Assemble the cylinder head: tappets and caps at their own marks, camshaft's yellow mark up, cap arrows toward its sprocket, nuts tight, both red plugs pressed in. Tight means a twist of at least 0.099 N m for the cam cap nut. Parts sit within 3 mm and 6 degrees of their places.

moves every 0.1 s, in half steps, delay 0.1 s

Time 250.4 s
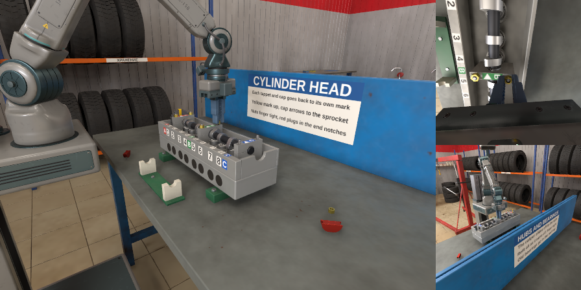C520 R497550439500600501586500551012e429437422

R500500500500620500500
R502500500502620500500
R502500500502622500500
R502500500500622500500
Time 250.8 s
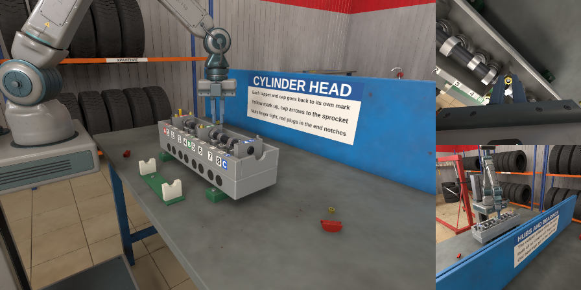C520 R497550439500600500594500467012e428437429

R502500500500622500500
R502500500500620500500
R502500500500620500500
R502500498502622498500
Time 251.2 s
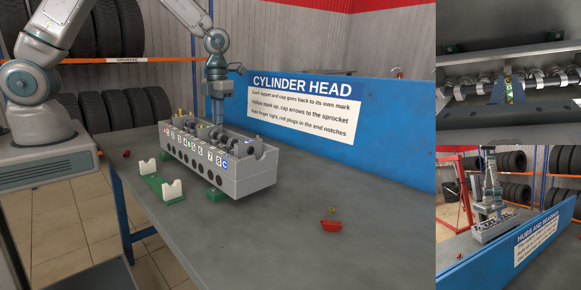C520 R497550439500600499536499407012e427437436

R502502498502622498500
R502502498500622500500
R502502498500620500500
R502502498502620500500
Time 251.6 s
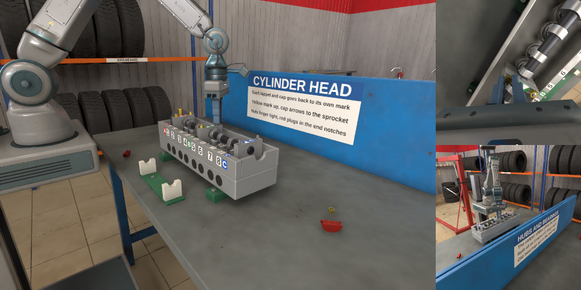C520 R497550439500600499451499413012e426439444

R502502498502622500500e497514542
R502502498500622500500
R501502496500622500500
R501502496500622500500
